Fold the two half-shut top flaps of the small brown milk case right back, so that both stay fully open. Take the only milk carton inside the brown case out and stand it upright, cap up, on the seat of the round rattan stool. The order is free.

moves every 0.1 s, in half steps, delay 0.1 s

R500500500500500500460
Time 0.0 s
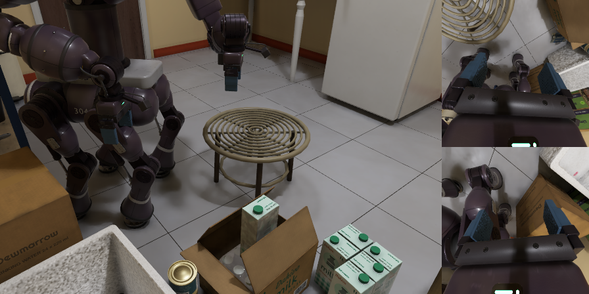C533 R431622460500600500485500401094e353539468 L513605509500600499485500401094e504589590

R507502496500498500460 L500500510e507496512
R520506486500494500460 L500500525e521492532
R541512475500486500500 L498502551e538482561
R563516462500480500460 L498506576e552470589
R578520453500476500460 L497506594e552458608
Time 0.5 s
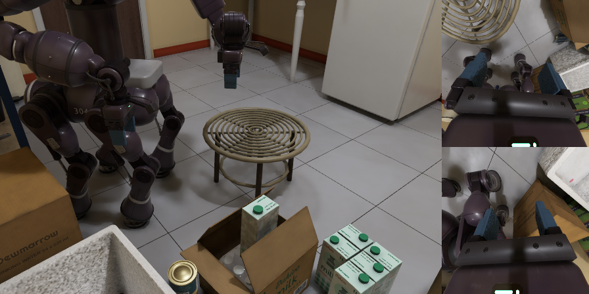C533 R437624456500600500492500400060e355543463 L513605516501600499485499401094e509587597

R585522449500474500460 L497504604e525464613
R587522447500472500460 L496504608e496474614
R588522446500472500460 L494506608e480476615
R588522446500472500464 L496506608e476468614
R588522446500472500500 L496506608e473458615
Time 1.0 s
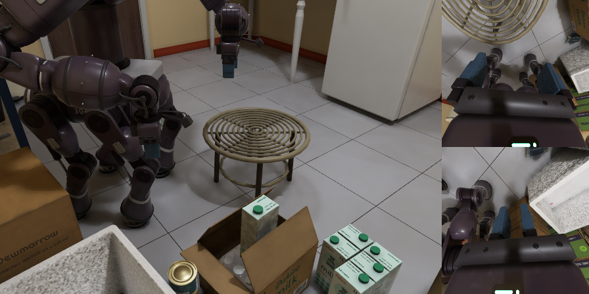C533 R462631441500600500519500402014e378561436 L512607547500600499485499401094e512577633

R587524447500472500500 L496506608e470450614
R589524448500472500500 L494506606e466438611
R587522447500472500500 L494506606e465428609
R588522446500474498500 L496506608e466416605
R587522447500474498500 L496506608e465406599
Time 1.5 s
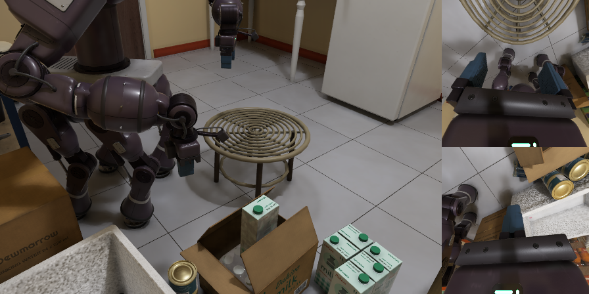C533 R485637426500600500544500410000e401568421 L510608575500600499485499401094e503559662

R587522447500472500500 L496506606e465394590
R585520449500472500500 L496504606e468384579
R580520452500474500500 L496504606e475376568
R565518461500480500500 L496506608e481370553
R546512472500486500500 L496506608e488366538
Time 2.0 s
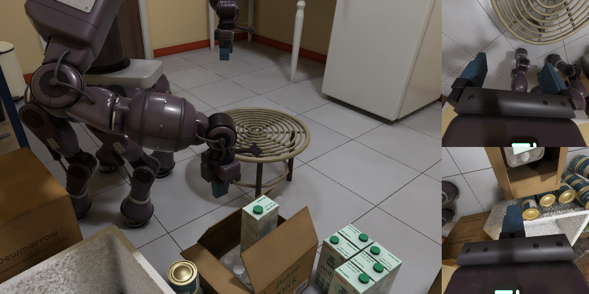C533 R505642414500600500562501422000e420570414 L509610601500600499485499401094e496535680

R524506485500492498500 L497504604
R510502494 L496504598
R502500499 L499504580
R500498500498500500500 L498502557
L498502533
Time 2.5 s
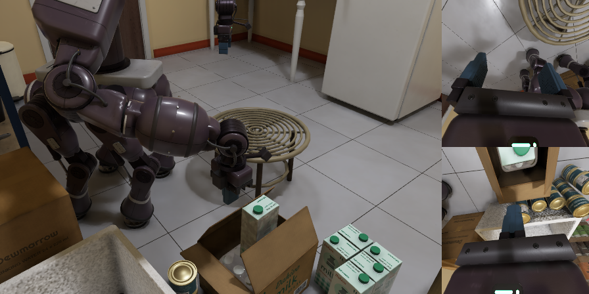C533 R510643411500600500566500425000e427571412 L508611626500600499485499401094e496501685

R500500500 L499500514
hold
hold
R500502500
R500518500
R500538500
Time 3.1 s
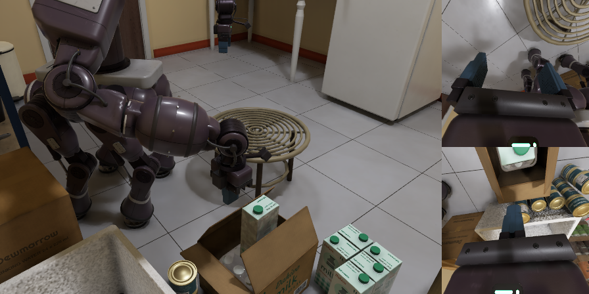C533 R510644411500600500566500425000e427571413 L508611628500600499485499401094e496499685

R500562500
R500580498
R500592498
R500592502
R488582514
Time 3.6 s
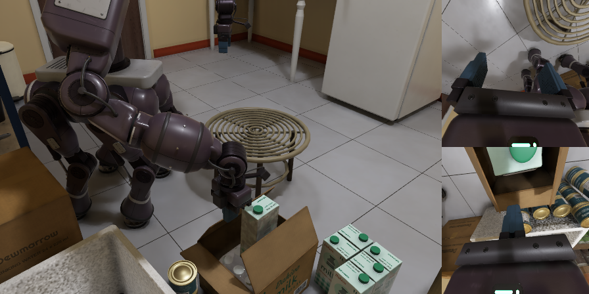C533 R510663411500600500566500425000e434578419 L508611628500600499485499401094e496499685

R475566527
R457534547
R443506564e438508524
R437492573 L500500500
R434498576
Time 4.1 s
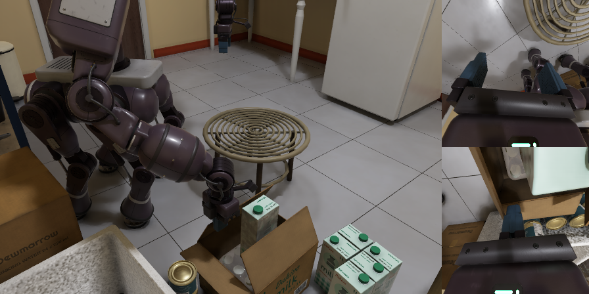C533 R502673420500600500566499425000e428581425 L508611628500600499485499401094e496499685

R434520576
R434538574
R445548565500502500500
R453556556
R463566542
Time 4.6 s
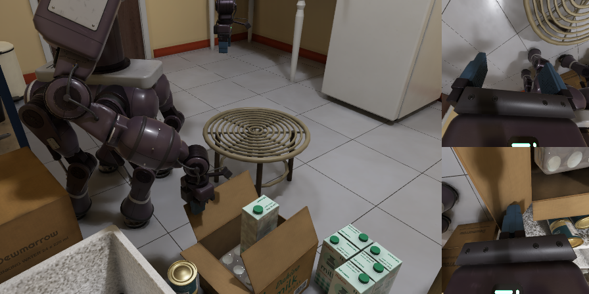C533 R485678439500600500566500425000e414583433 L508611628500600499485499401094e496500685

R474566531
R485554517
R491538510
R502508500
R507476496
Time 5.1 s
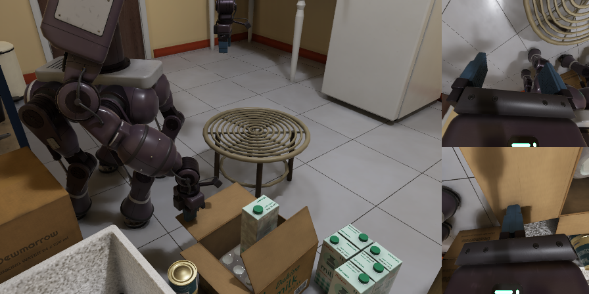C533 R479693446500600500566500425000e416588441 L508611628500600499485499401094e496499685

R515444489
R518424486500500500540
R525410483500500500540e477476469
R525404483500500500540e481474468
R533404482500500500540e492476465
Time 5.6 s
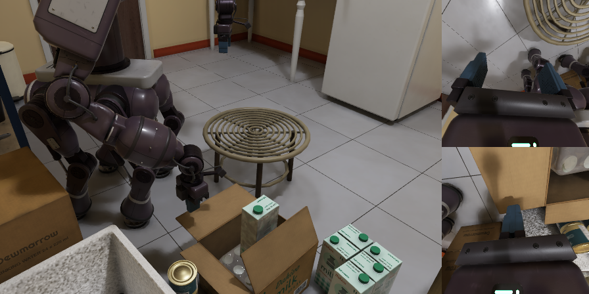C533 R483678443500600500566500425000e412583436 L508611628500600499485499401094e496500685

R541408477500500500540e505480462
R558420475502500500540e525488465
R573432473502500500540e545496468
R586452470500498500527e566506475
R593472467
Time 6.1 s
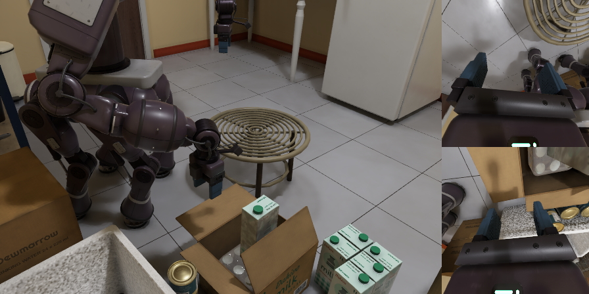C533 R498655437500600500566500425075e419580426 L508611628500600499485499401094e496500685

R597488466
R598500469
R594506472
R585506474
R564504481
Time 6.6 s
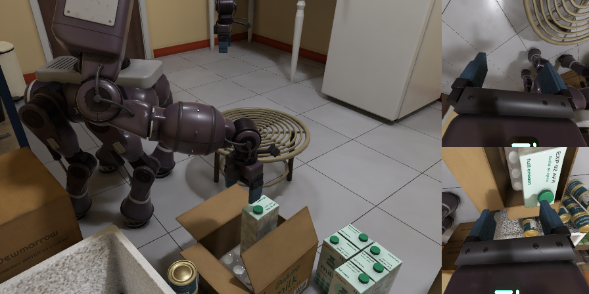C533 R521653429500600500566500425080e438582424 L508611628500600499485499401094e496500685

R545502486500500500500
R520502493
R507500498
hold
hold
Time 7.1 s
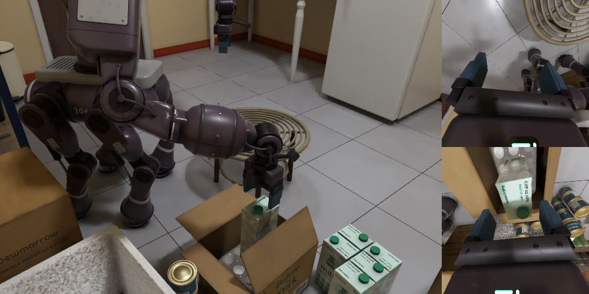C533 R531654426500600500566500425080e448582424 L508611628500600499485499401094e496500685

R500514502
R500530500
R500542500
R500548500
R500552500500502500500
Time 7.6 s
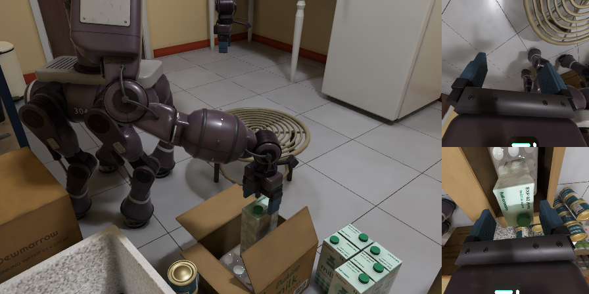C533 R531662426500600500566500425080e450584427 L508611628500600499485499401094e496500685

R500552500
R500544500
R502534500
R500520500
R500506500
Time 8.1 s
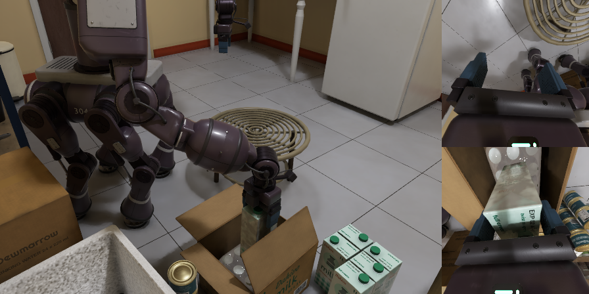C533 R531672426500600500566500425080e454586431 L508611628500600499485499401094e496500685

hold
R500498500500500500465
hold
hold
hold
hold
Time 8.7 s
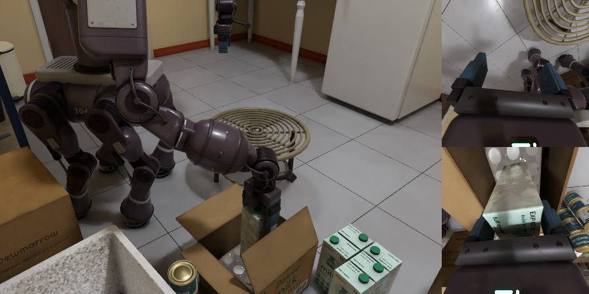C533 R531672426500600500566500425072e455586431 L508611628500600499485499401094e496500685

hold
hold
R500492502
R500478502
R502456499
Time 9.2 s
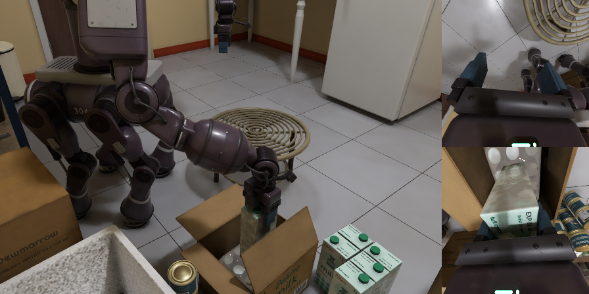C533 R531672426500600500566500425058e454586431 L508611628500600499485499401094e496500685

R505436497
R500420498
R500410498e473486477
R502406499e477486478
R502412500e483484475
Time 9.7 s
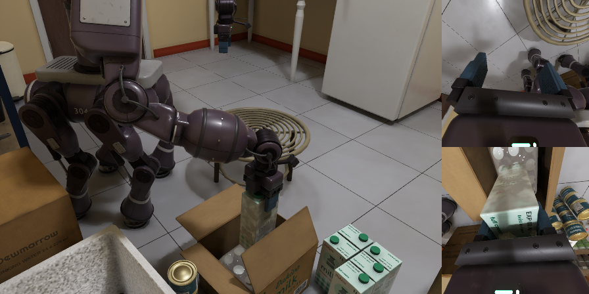C533 R531656426499600500566501424058e449583425 L508611628500600499485499401094e496499685

R500422498e488482474
R500434498e491484479
R502450499e496488484
R500466500
R500480500
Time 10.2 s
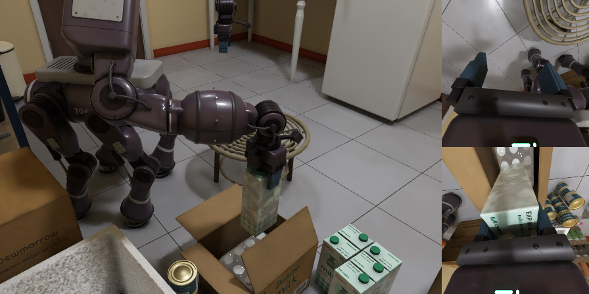C533 R531637426500600500566500424058e446579420 L508611628500600499485499401094e496500685

hold
hold
R500494500
R502492499
R509492490
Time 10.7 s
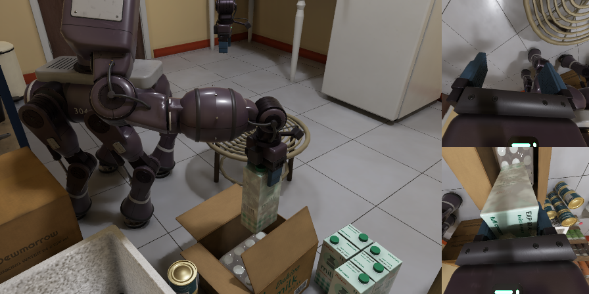C533 R531636426500600500566500424058e446579420 L508611628500600499485499401094e496500685

R520494478499500498500
R534494461497500497500
R548492448495498497500
R557490438495498495500
R560492434495498495500
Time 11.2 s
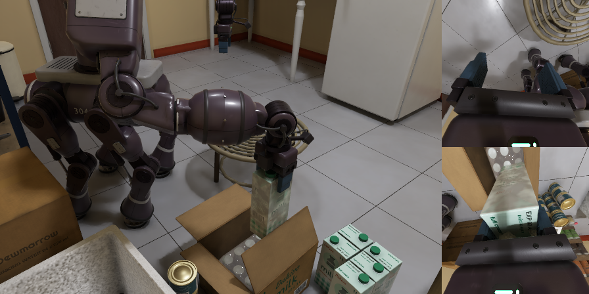C533 R538636418501600498566498425058e452577418 L508611628500600499485499401094e496500685

R560496432495500497500
R559502436495500497500
R557510438495500497500
R551516443495500497500
R543524453497500497500
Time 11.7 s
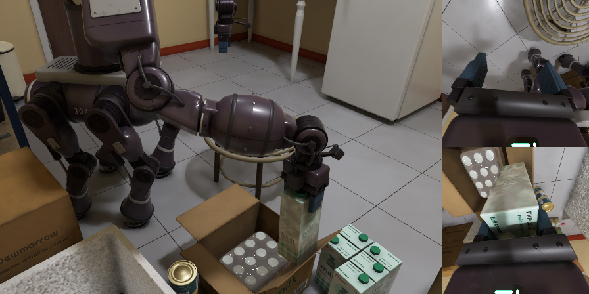C533 R554638401505600494566493425058e468573418 L508611628500600499485499401094e496500685

R531532466497500497500
R519538480
R511542490
R505536495
R503526497
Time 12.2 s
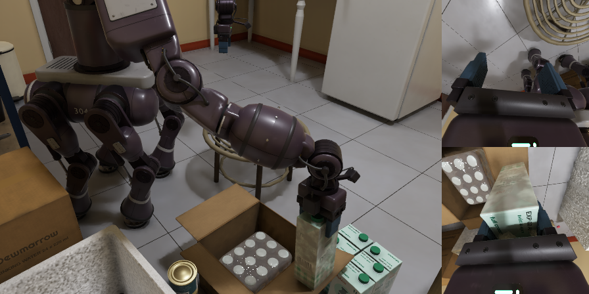C533 R562650392507599492566490426058e484571424 L508611628500600499485499401094e496500685

R502512500
hold
R500492500
hold
R498492500
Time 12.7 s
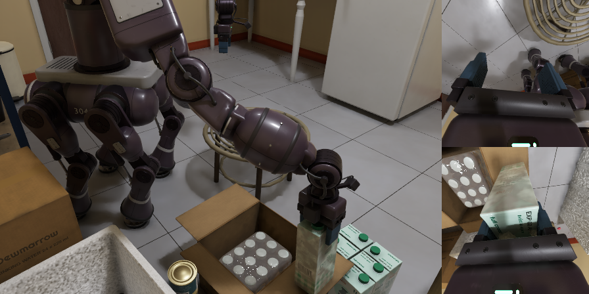C533 R562653392507599492566490426058e486571425 L508611628500600499485499401094e496500685

R500482508
R500468518
R498450534
R494438550
R490434572
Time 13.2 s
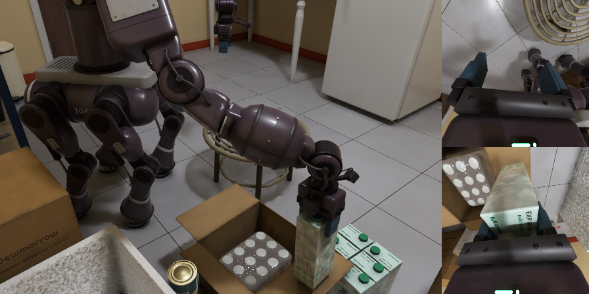C533 R562647397506599492566490426058e478573422 L508611628500600499485499401094e496500685

R490440590
R487458602502500500500
R488472608504500501500
R487480612504498501500
R487482612503498503500
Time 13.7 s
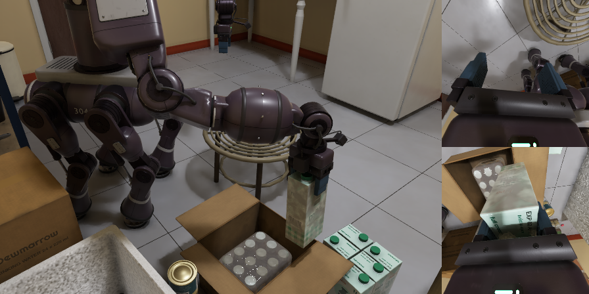C533 R558636422506600493566491425058e469578424 L508611628500600499485499401094e496500685

R489482613503500503500e494530540
R489482613e495530544
R486482614504500501500e498526543
R487482612
R487482612503500503500
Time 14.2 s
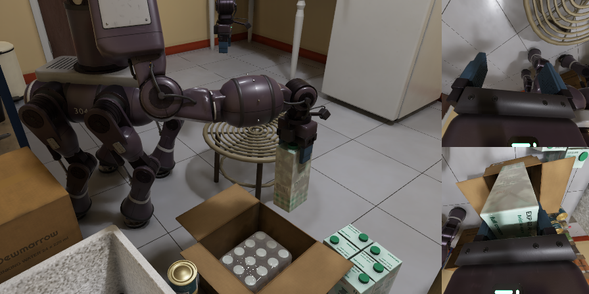C533 R554633451503600496566494425058e468585435 L508611628500600499485499401094e496500685

R487482612503500503500
R487480612504500501500
R487480612504500501500
R487482612
R487482610503498503500
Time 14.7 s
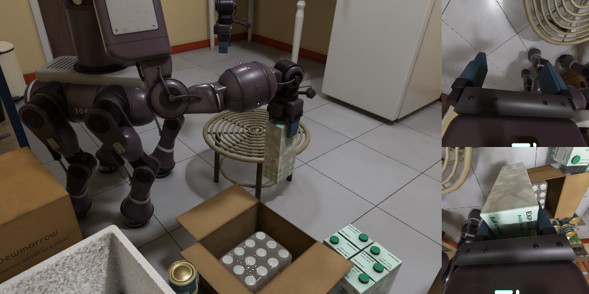C533 R551629481501600498566497425058e471590449 L508611628500600499485499401094e496500685

R487484610
R487486610
R485490612502500500500
R487492612
R487494612502500500500
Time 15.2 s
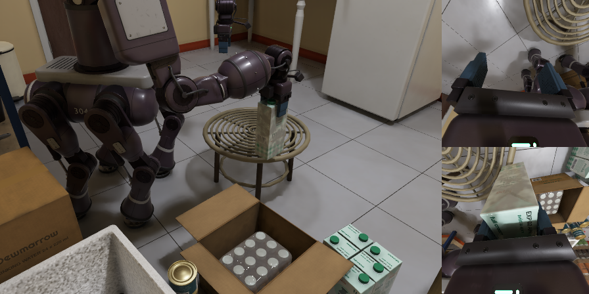C533 R547628507500600499567499426058e474593462 L508611628500600499485499401094e496500685

R485496612
R487494610
R487494610
R485494612
R485494610
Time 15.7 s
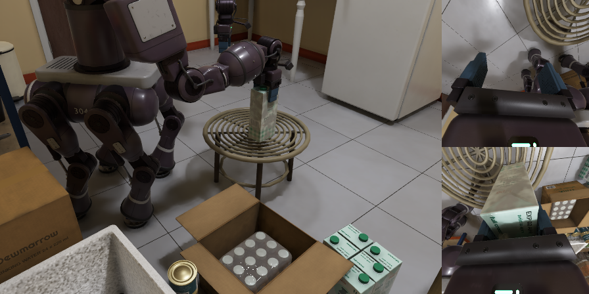C533 R543628539500600500567499425058e478592486 L508611628500600499485499401094e496500685

R486498606
R488502598
R487512577
R493524554
R495536528
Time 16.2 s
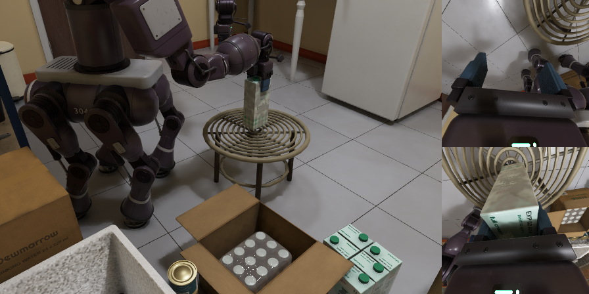C533 R540632564501600500567500425058e481588502 L508611628500600499485499401094e496500685

R497538514
R499528504
R500516500
R500504500
hold
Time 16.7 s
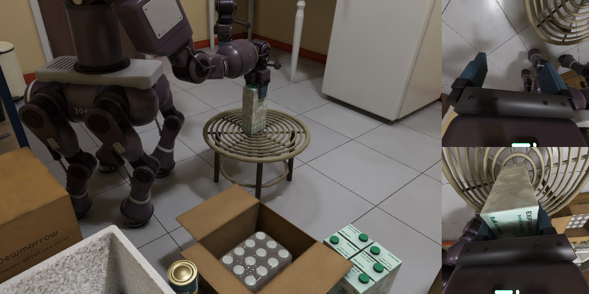C533 R540640567500600500567500425058e481588504 L508611628500600499485499401094e496500685

hold
R500500498501500502500
hold
R500494500500500500500
hold
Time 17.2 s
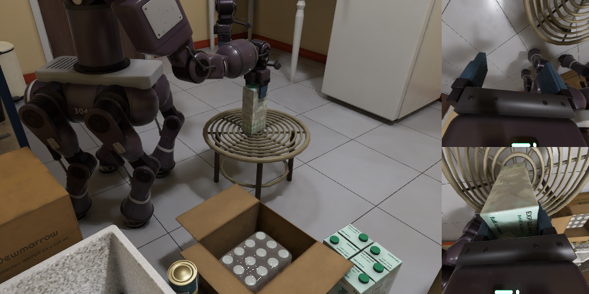C533 R540640567501600500567500425058e481588504 L508611628500600499485499401094e496500685

hold
hold
R500494500
hold
hold
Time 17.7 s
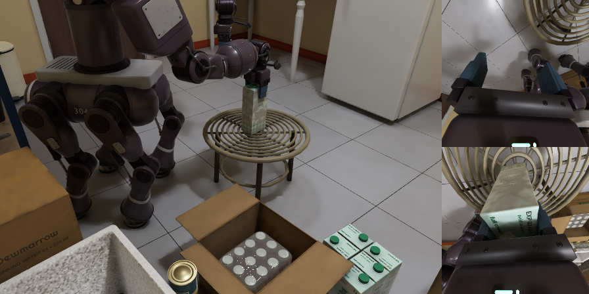C533 R540640567501600500567499425058e481588504 L508611628500600499485499401094e496500685

hold
R500494500500500500526
R500500500
hold
hold
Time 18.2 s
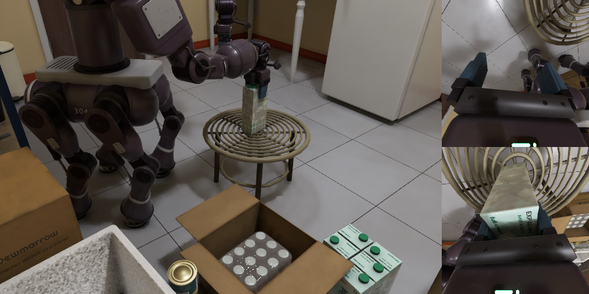C533 R540640567501600500567499425058e481588504 L508611628500600499485499401094e496500685

hold
hold
hold
R500492500
R500478498500500502500
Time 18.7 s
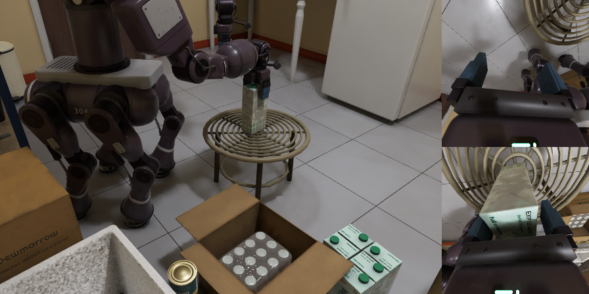C533 R540640567501600500567500425084e481588504 L508611628500600499485499401094e496500685

R500450498
R502422499
R500402494502500499500
R494394484507500496500
R485402469514500493500
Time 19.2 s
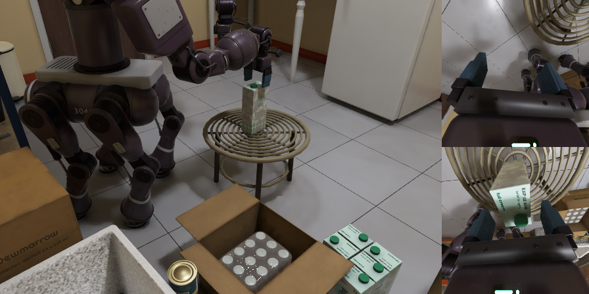C533 R540624566501600501567500425084e481588503 L508611628500600499485499401094e496500685

R478416455521500491500
R477438451521500489500
R483458461516500492500e479518453
R489476479511500497500e494508466
Re500502482
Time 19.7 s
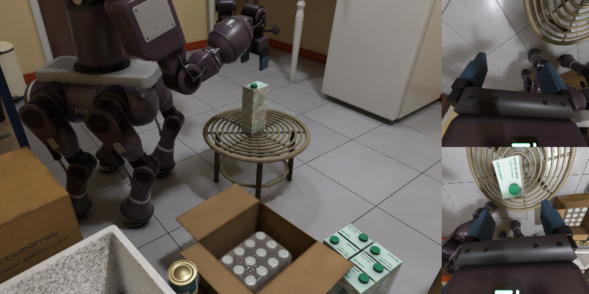C533 R535603556509598517567507426084e474593491 L508611628500600499485499401094e496500685

hold
hold
hold
hold
hold
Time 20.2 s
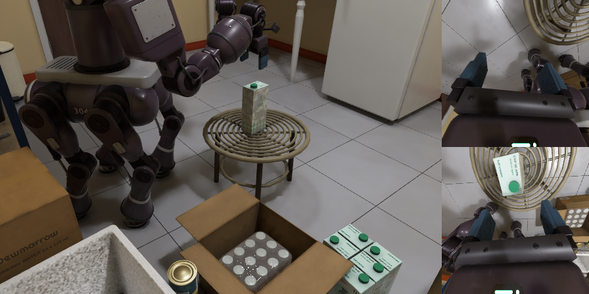C533 R534603556509598519567508426084e474593491 L508611628500600499485499401094e496500685

R500500500
hold
hold
hold
hold
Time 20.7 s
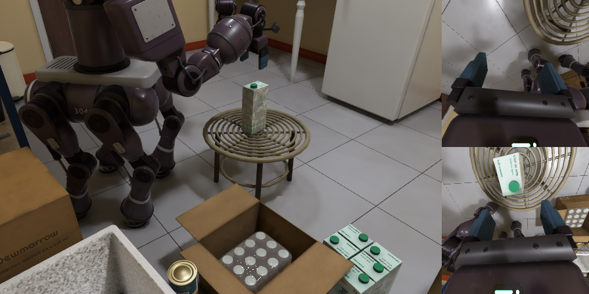C533 R534603556509598519567508426084e475593491 L508611628500600499485499401094e496500685

done
